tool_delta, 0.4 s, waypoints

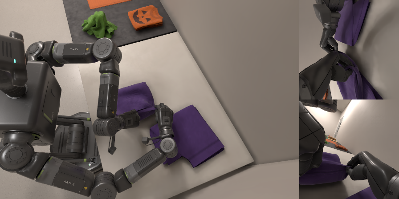R 50 821 324, -23 75 62, 14 -61 78, 0, tips 18 50 120, 20 60 127, 4 53 124, -13 50 122, -28 52 110. L -84 822 271, -17 87 47, -98 -13 -12, 0, tips 15 -46 122, 26 -58 126, 4 -60 126, -13 -53 122, -27 -53 109. Base. Camera 1682, 1 91 42, 100 -2 0

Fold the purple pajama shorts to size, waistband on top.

R491486496499500498500t502524486i499475489m501492496r500500500l500501500 L519497502498495501500t505472483i494521490m501513494r500501499l500500500 B500500500
